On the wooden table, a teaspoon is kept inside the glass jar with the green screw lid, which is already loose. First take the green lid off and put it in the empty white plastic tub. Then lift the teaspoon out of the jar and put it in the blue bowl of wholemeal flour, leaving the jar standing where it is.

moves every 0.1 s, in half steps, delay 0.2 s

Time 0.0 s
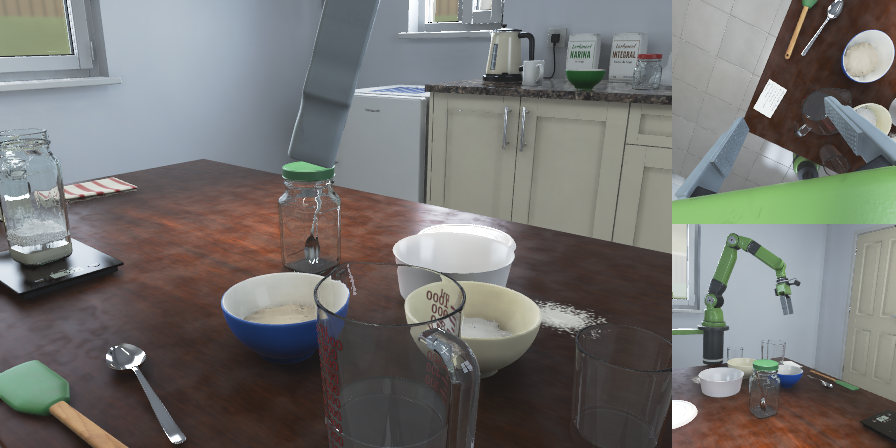C518 R496517338472596502505499600104

hold
R500502510503496500500
R499504527504488501500
R499508554512476501500
R498512582519464502500
R498516609524452501500
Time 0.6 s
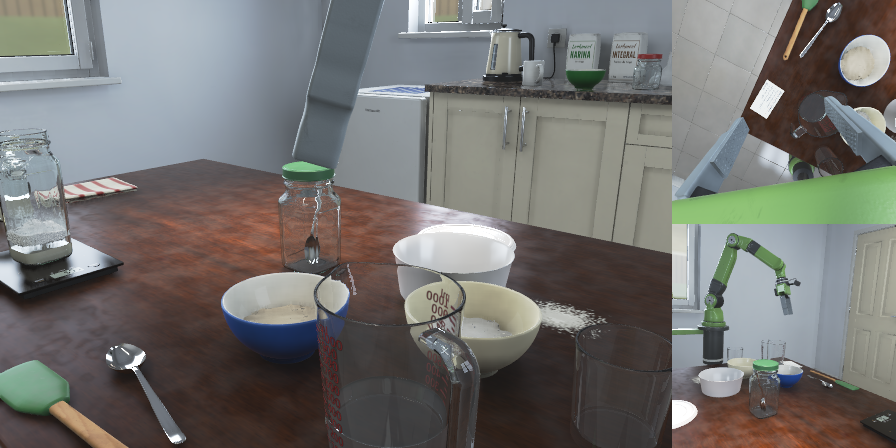C518 R496517341472596502500498600104

R499518627528442499500
R498518639532436497500
R497520640535434497500
R497520643538434493500
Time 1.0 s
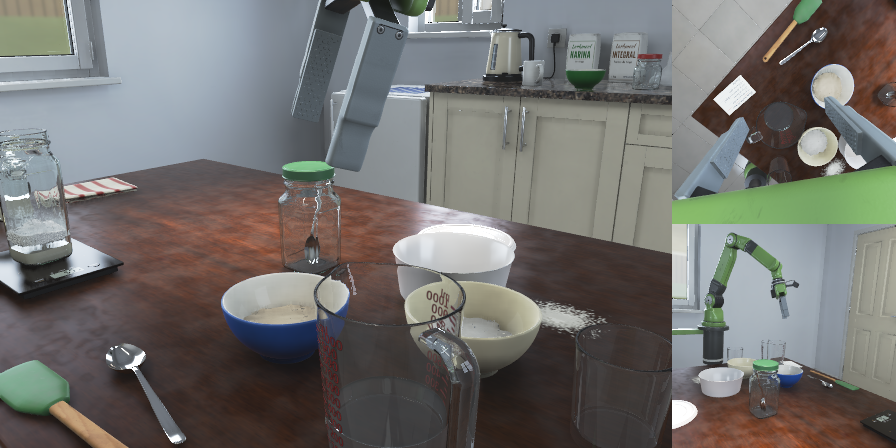C518 R495520362470595508468482593104

R498520642537432491500
R497520643538430489500
R498520642537430488500
R497520640538430486500
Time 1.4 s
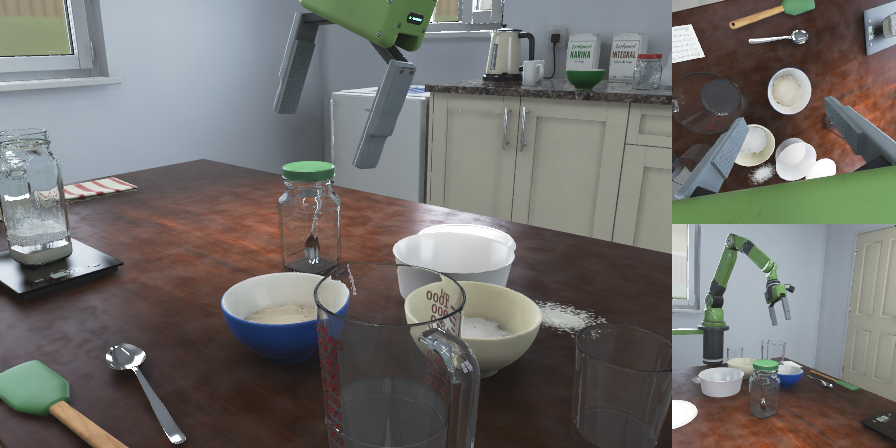C518 R494524389468594516431466564104

R497520640539428482500
R497520640540426480500
R497520640540426477500
R497518643540426477500
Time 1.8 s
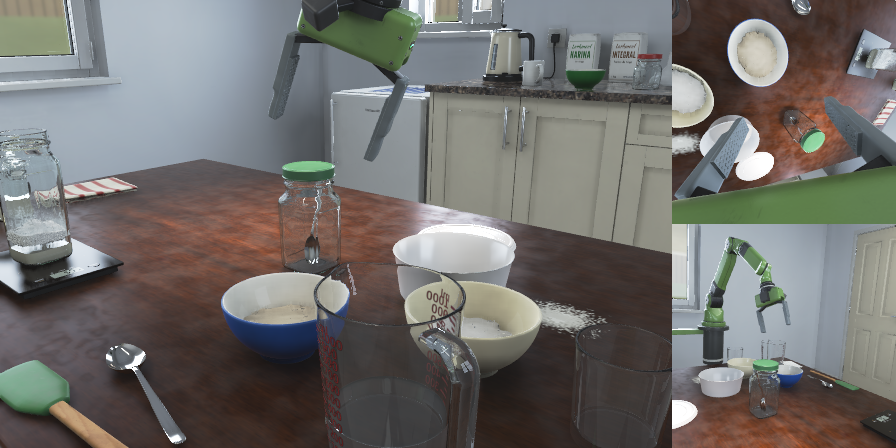C518 R493528415468592524408464517104

R495520642539424475500
R496518635537428475500
R496516618534436475500
R498512592527452481500
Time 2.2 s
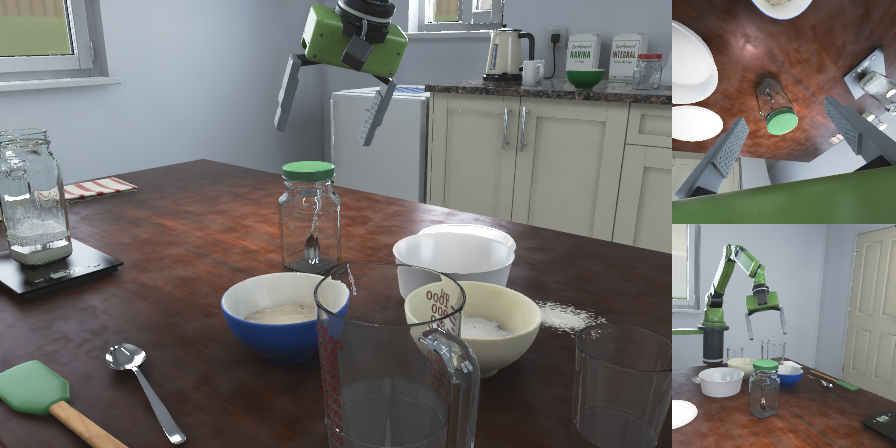C518 R492532442468590531409481463104

R499508562518466486500
R496504535510480493500
R497502518505490496500
hold
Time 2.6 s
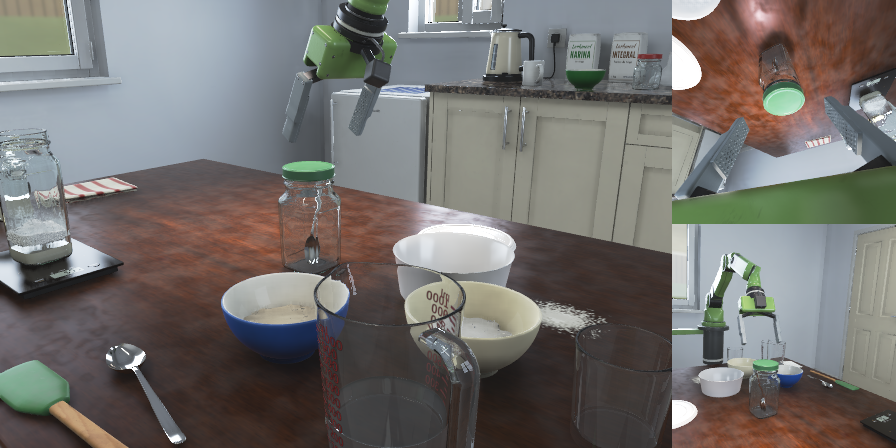C518 R492534459469588535424499435104

R500500503
hold
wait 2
R495510504
R490524507500500500494
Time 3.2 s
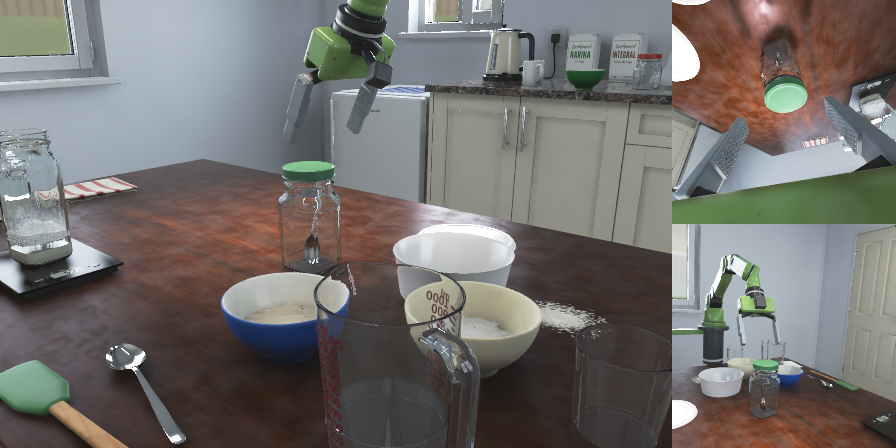C518 R492534460469588536425500434104

R484544515
R479554521502498501488
R477558523
R479552521
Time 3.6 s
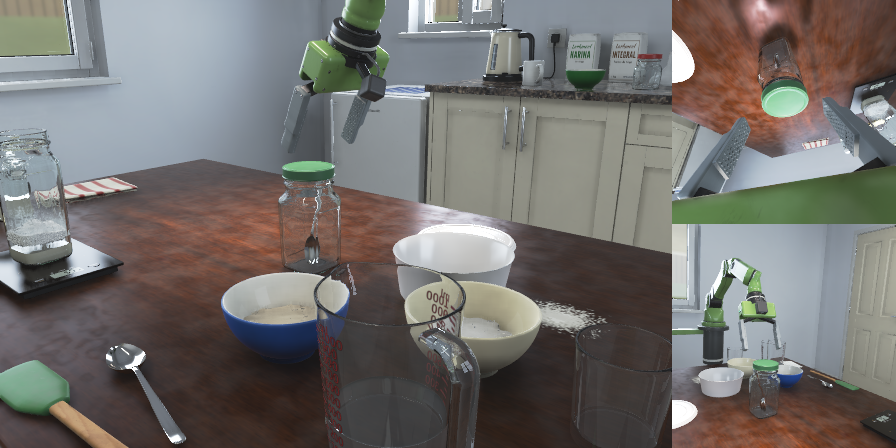C518 R490539461469588535425500434093

R484542518
R488532513
hold
R498508503
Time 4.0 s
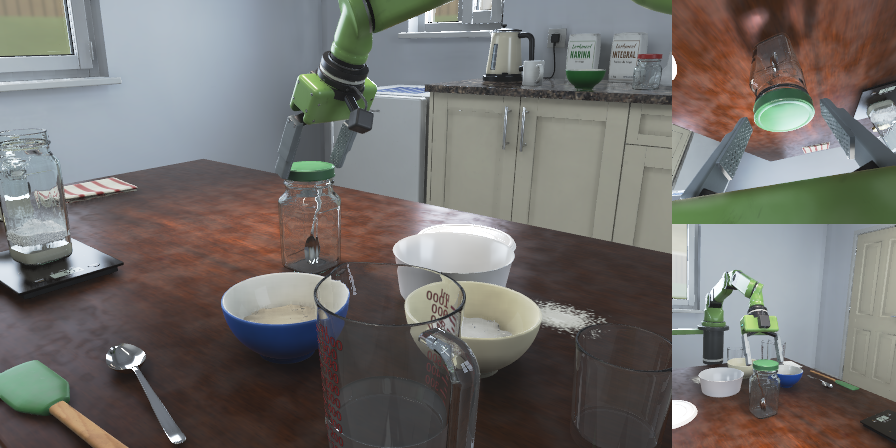C518 R486549465468588536425500433092

hold
R500500500500500500478
hold
hold
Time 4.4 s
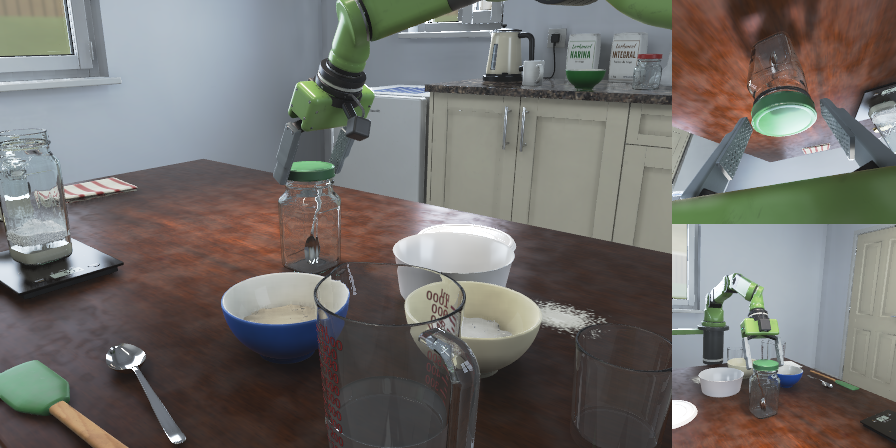C518 R485550466468588536425500433092

hold
R500500500
hold
hold
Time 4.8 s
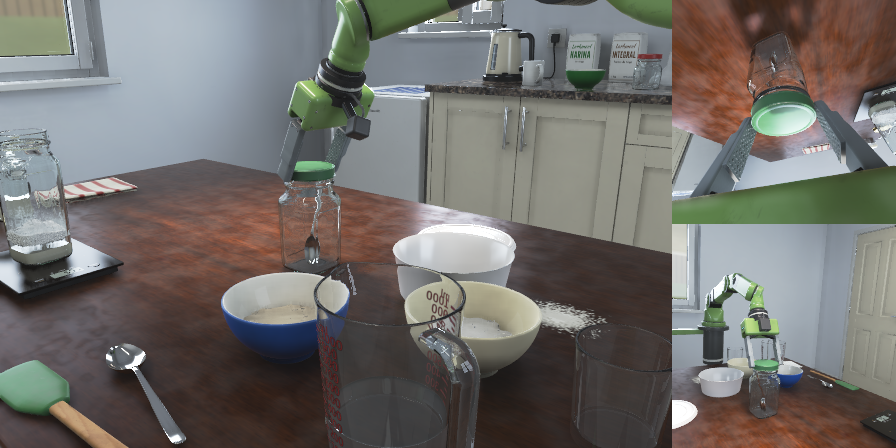C518 R485550466468588536425500433077

R500498500
R500496500
hold
R500494500
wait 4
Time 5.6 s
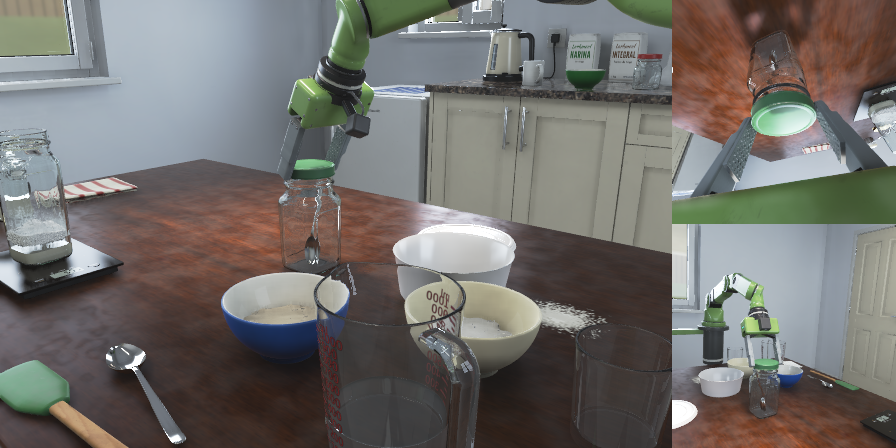C518 R485549466468588536425500433077

hold
R500492500
R500482500
R500468500
R504460498
R518450489500502500500
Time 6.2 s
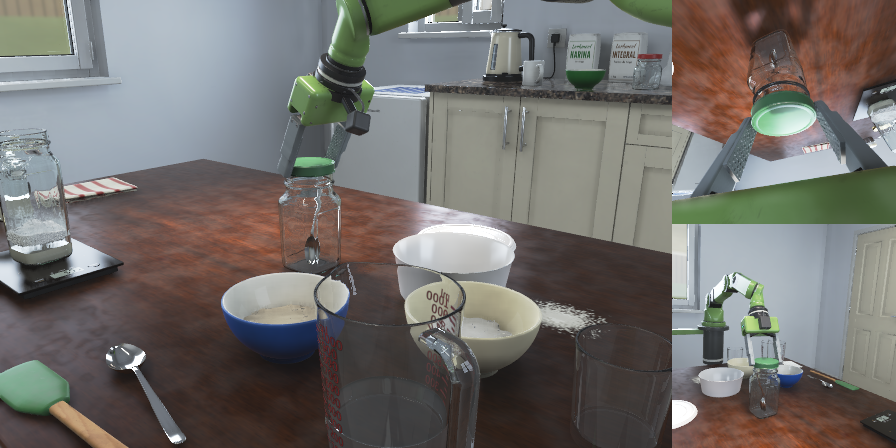C518 R485548466468588536425500433077

R539448479498504499500
R562468464497504498500
R579496455495506496500
R592518444494506495500
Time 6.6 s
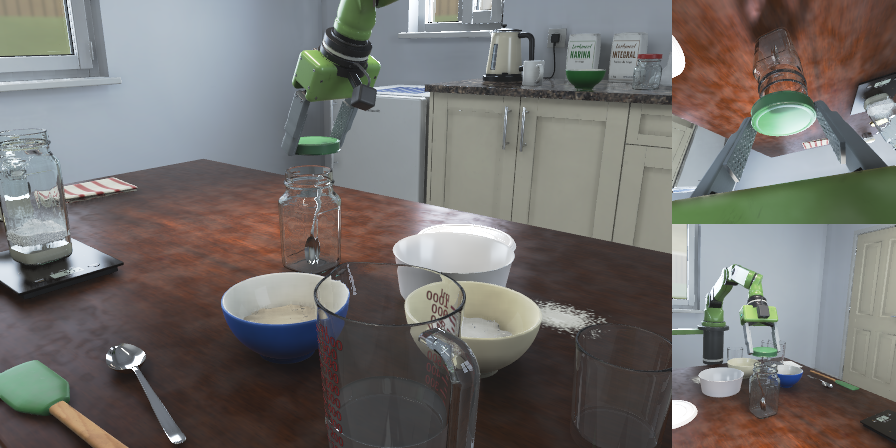C518 R488539464468588536425500434077

R597528441494508495500
R600538440492508494500
R597550441492508494500
R591560446492508494500
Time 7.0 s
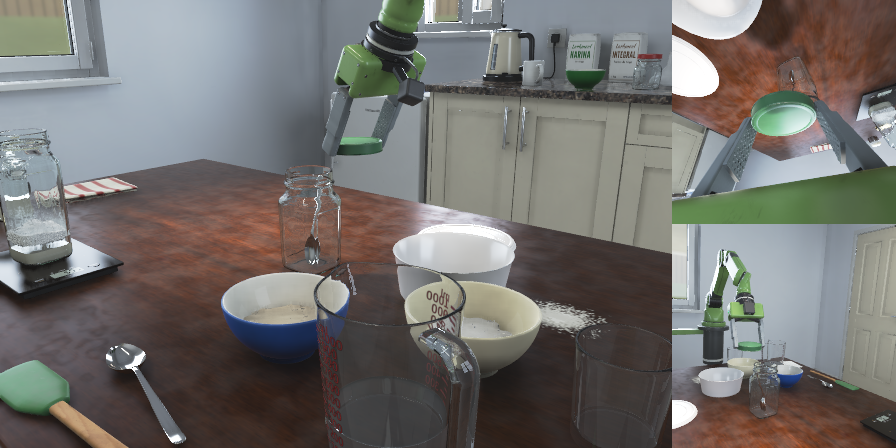C518 R505540455472589535422500437077

R587570448492508494500
R579572455492508494500
R570568460494508495500
R553554470495506496500
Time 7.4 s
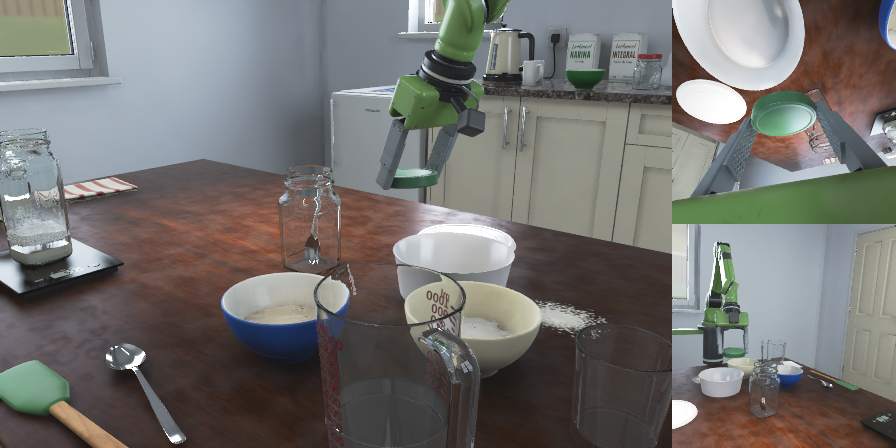C518 R524553444477592532419500442077

R536538479497504498500
R520522487
R510512493498502499500
hold
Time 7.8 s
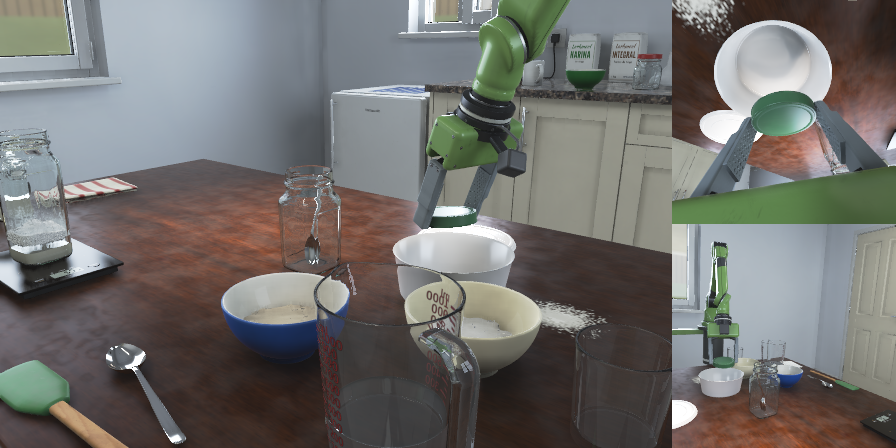C518 R533561439480593530417500445077

hold
hold
R501516498
R501536498
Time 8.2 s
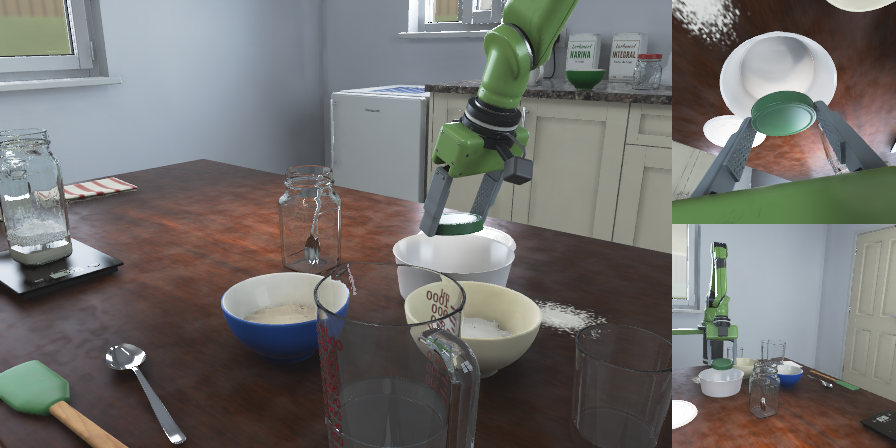C518 R535563438480593530416500446077

R505566496
R504580498
R504580498
R501564498
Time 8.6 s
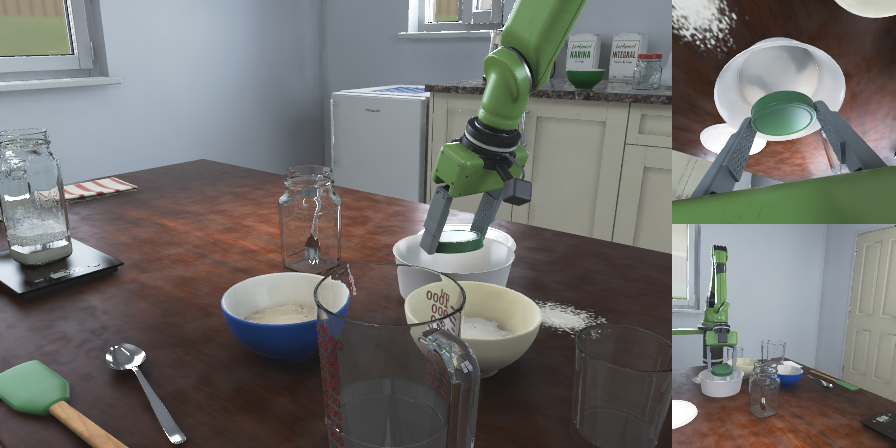C518 R535573438481594530416500445077

R500544500
R500530500
hold
R500506500500500500510
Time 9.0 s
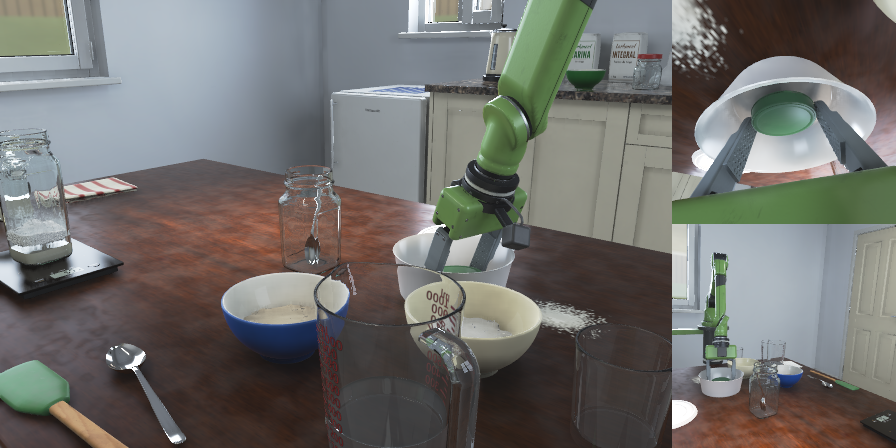C518 R535583437481594530416500446077

hold
hold
hold
hold
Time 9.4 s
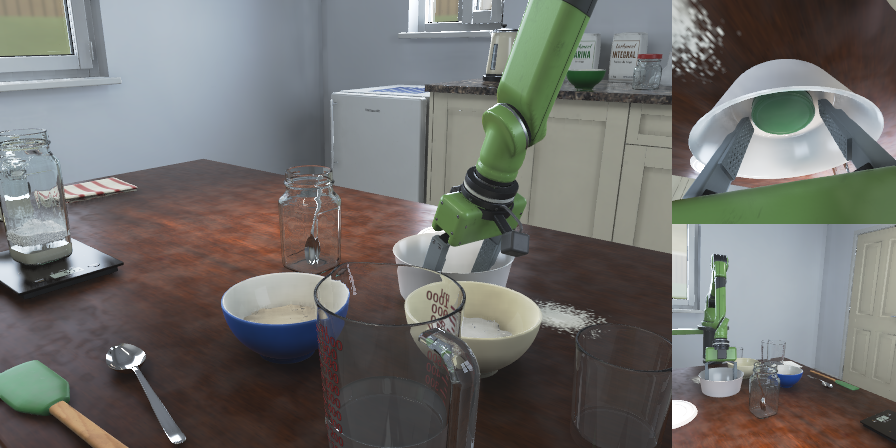C518 R535584437481594530416500446087

hold
R500484500499504502500
R500464500498510503500
R500434500498518506500
R499414502494526508500
R488398503493540510500
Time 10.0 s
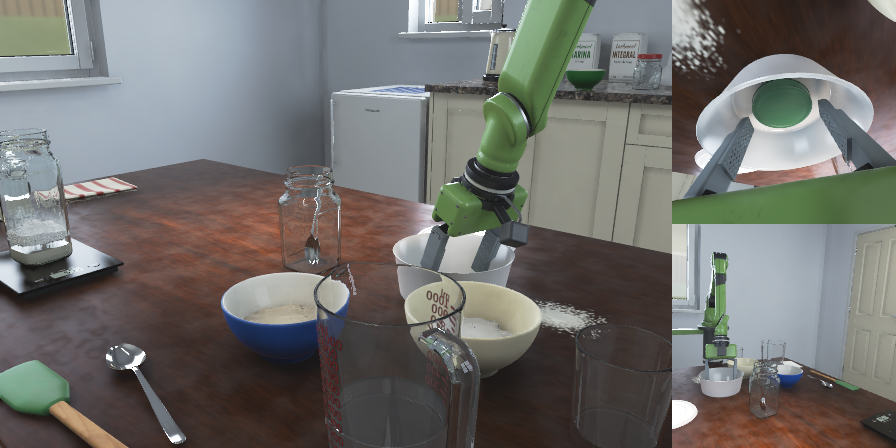C518 R535580437481594530414498449087

R475396506489554512505
R463414509489564512500
R452438514489570512509
R446456515490572510500
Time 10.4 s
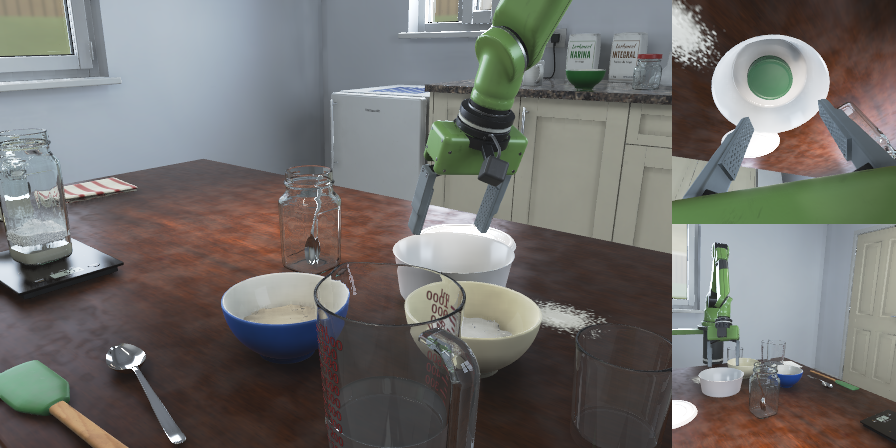C518 R532561438483594530404490475087

R444462515492572511508
R444466515493572512500
R441468515496572512500
R438474516497572510500
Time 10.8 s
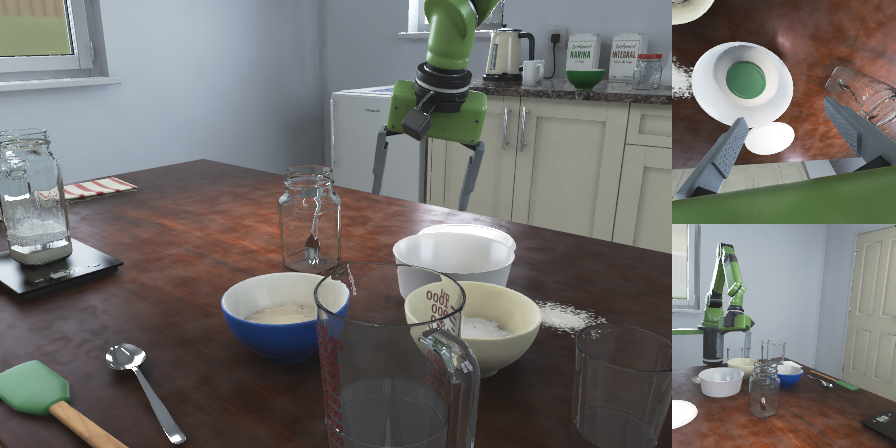C518 R523552441490595530404483521104

R432478516500572510500
R428488518504570511500
R426494519507568510500
R428502518508562509500
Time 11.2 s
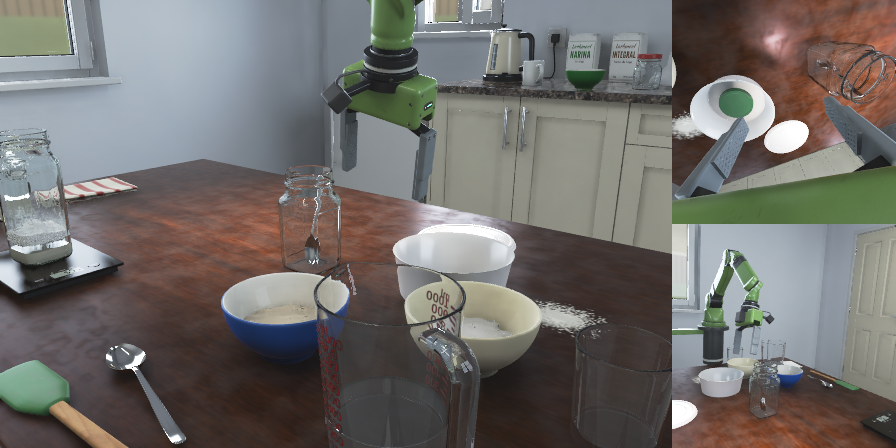C518 R511547444499595531426478563104

R437504517510552507500
R452506514508536506500
R467504510506524505500
R484502505503512502500
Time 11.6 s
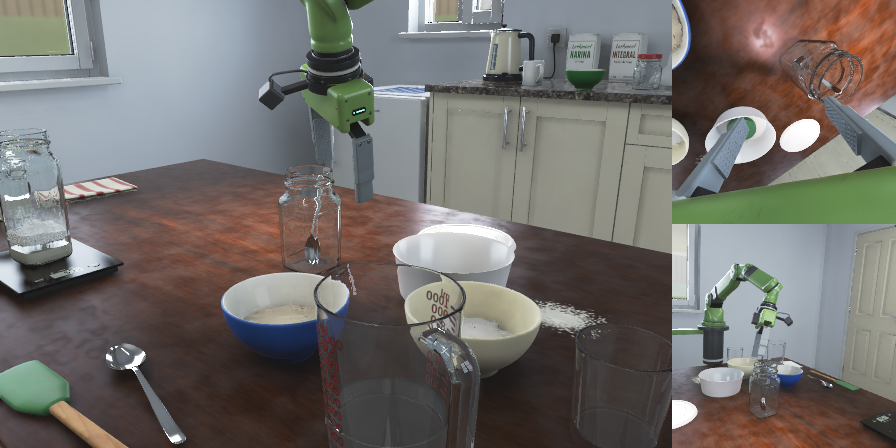C518 R498548447507593535456471585104

R493502502502506501500
R497500500502502501500
hold
hold
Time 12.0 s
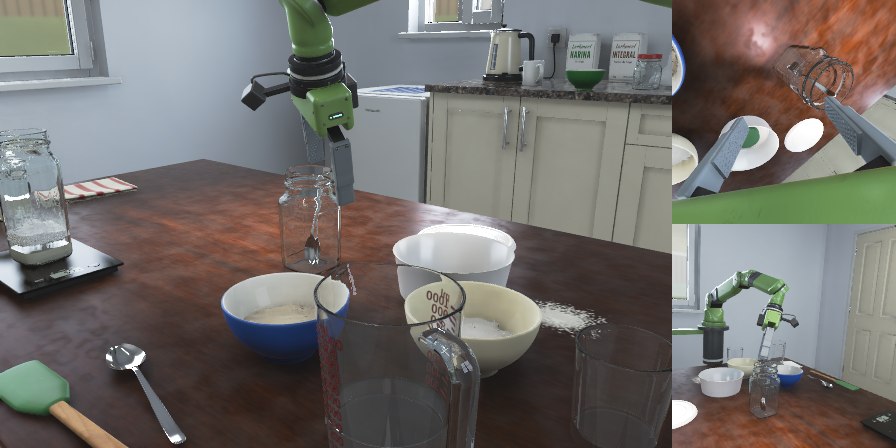C518 R495548448508593536464469588104

hold
R501514506
R502530511500502500500
R504546515
R504548518
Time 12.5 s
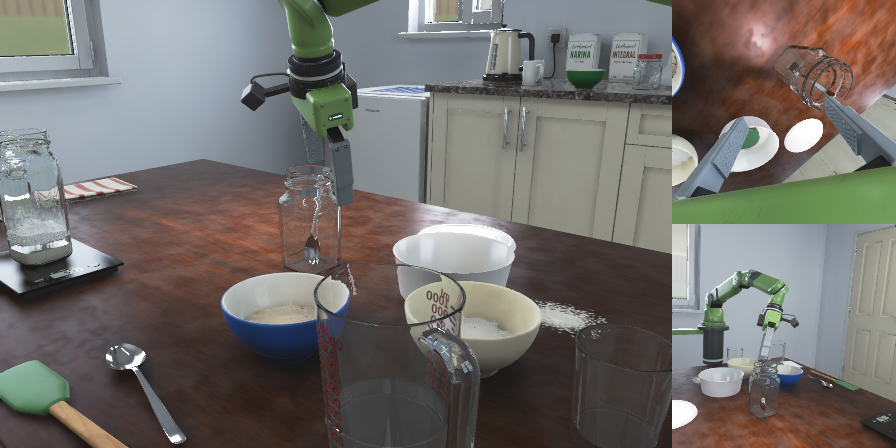C518 R494548448508593537464468588104

R506550519
R506546522500496500500
R508532519501486496500
R511516518499474492500
